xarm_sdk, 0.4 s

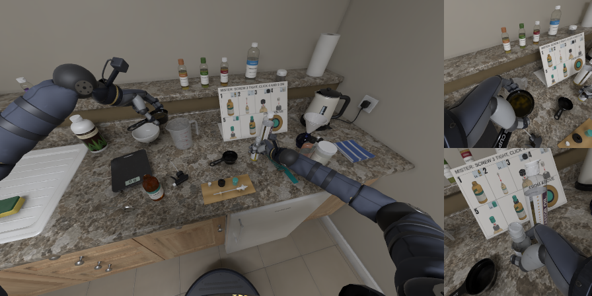R 653 -182 976, 34 70 -63, 89 -46 -3, 11, tips 15 32 124, 24 57 125, 6 60 126, -10 42 58, -21 40 53. L 600 202 1223, 2 -50 -86, -100 -4 0, 59, tips 15 -9 124, 24 -84 126, 6 -82 125, -10 -42 58, -22 -40 53. Base. Head -3 45. Camera 131 -4 1516, 71 -4 -71, -5 -100 0
right.set_servo_cartesian([653.3, -181.7, 976.1, -177.1, -51.2, 60.5])
right.set_gripper_position(99)
right.move_thumb(15.4, 32.2, 124.4)
right.move_index(23.8, 56.8, 125.5)
right.move_middle(6.5, 60.1, 125.7)
right.move_ring(-9.8, 42.2, 58.1)
right.move_little(-21.3, 40.4, 53.3)
left.set_servo_cartesian([599.7, 201.8, 1223.4, 179.8, -30.1, -87.7])
left.set_gripper_position(522)
left.move_thumb(15.1, -9.1, 124.2)
left.move_index(23.6, -83.8, 125.6)
left.move_middle(6.2, -82.4, 125.3)
left.move_ring(-9.8, -41.7, 58.3)
left.move_little(-21.5, -40.4, 52.9)
base.move(0.0, 0.0, 0.0)
head.move(-2.8, 44.9)

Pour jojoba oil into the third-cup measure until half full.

right.set_servo_cartesian([652.7, -181.0, 975.6, -176.4, -51.0, 59.9])
right.set_gripper_position(227)
right.move_thumb(15.4, 23.3, 124.4)
right.move_index(23.7, 67.1, 125.4)
right.move_middle(6.6, 70.1, 125.3)
right.move_ring(-9.9, 41.7, 60.0)
right.move_little(-21.1, 40.4, 54.4)
left.set_servo_cartesian([600.0, 201.8, 1223.3, 179.8, -30.1, -87.7])
left.set_gripper_position(385)
left.move_thumb(15.3, -16.2, 124.1)
left.move_index(23.0, -80.2, 125.5)
left.move_middle(6.3, -79.1, 125.0)
left.move_ring(-9.9, -42.0, 57.4)
left.move_little(-21.3, -40.4, 53.0)
